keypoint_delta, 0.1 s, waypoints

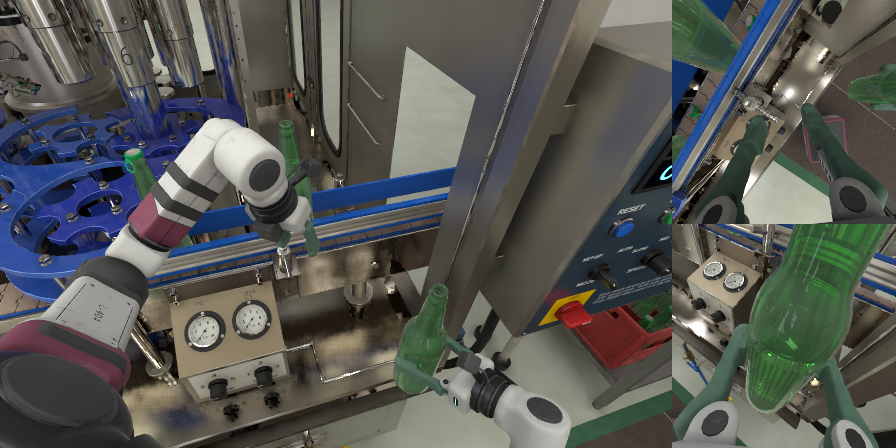R 151 609 316, -65 29 71, 74 0 67, 78. L -66 440 424, 18 94 28, 91 -5 -41, 43. Head 29 43. Camera 1591, 0 68 73, 100 0 0

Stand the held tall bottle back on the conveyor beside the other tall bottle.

R499498499507500507492499493 L533500462535485493531489527 E504497
